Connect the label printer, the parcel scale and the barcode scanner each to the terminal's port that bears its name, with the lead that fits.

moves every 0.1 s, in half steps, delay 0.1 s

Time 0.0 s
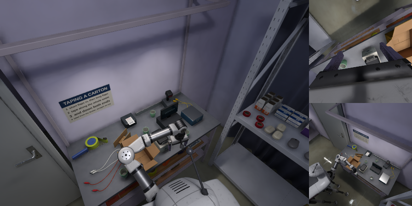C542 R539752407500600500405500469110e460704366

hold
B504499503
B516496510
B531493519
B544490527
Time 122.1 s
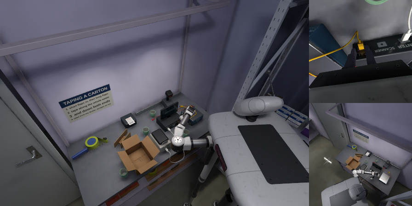C542 R565792508480594529420501440027e538736412

R544412548498476489500
R538430571499474487500
R528450593499472487500e518480607
R518470607499472487500e524492610
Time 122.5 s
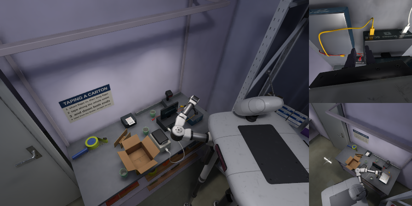C542 R574775520483596524432506426027e541728432

R512484613500474488500e531494606
R506494614501476490500e537498600
R503504614502476492500e541506595
R502520612504476491500
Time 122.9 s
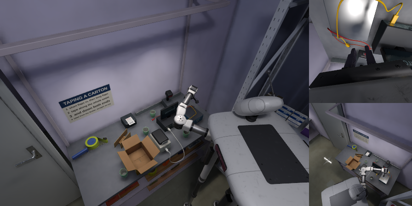C542 R576771545488597520449511415027e549727454

R503536609504478491500
R500558597505480492500
R500578578504484495500
R499590550502490496500
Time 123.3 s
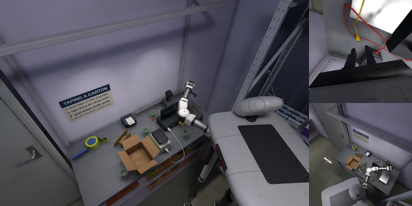C542 R577780567492598520465515408027e559734471

R498592527
R498574511503498501500
R499548503
R498522501
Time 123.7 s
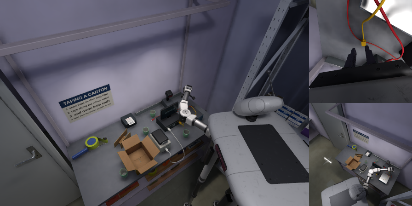C542 R577797572492598520468517407027e561741473

hold
hold
R499500498
hold
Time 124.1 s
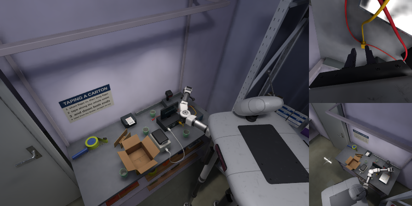C542 R577799573492598520468517407027e561742473

hold
hold
R499506498492510498500
R496512498484518494500
R494518499479524492500
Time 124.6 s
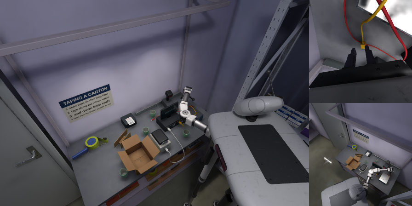C542 R576800572496599515462512408027e562742475

R493520497477526493500
R493528497479522497500
R493534497486516500500
R497534499493508500500
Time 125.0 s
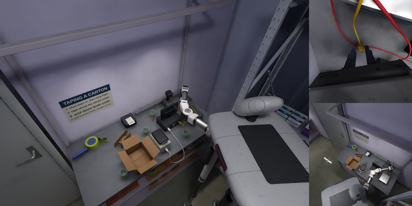C542 R575805572500600502449502414027e569744482

R499526498
R500514500
R500504500
hold
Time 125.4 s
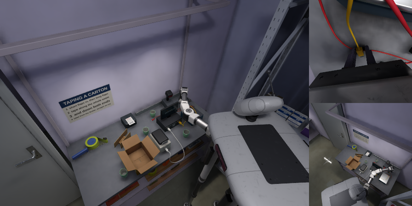C542 R575810572500600500447500415027e570746482

R500500500500500500473
hold
hold
hold
hold
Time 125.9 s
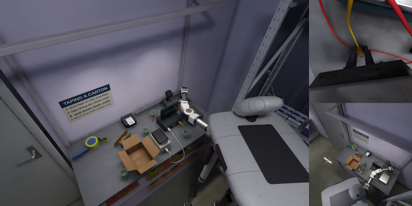C542 R575810572500600500447500415016e570746482

hold
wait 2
R498482501501500502500
R500462500
R503434501502502503500
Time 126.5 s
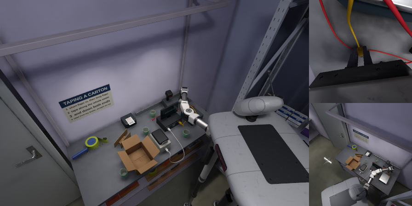C542 R575806572500600501447500415016e569744482

R507414500503504505500
R524398501505508508500
R544394498507514512500
R561398495511520514500e495450492
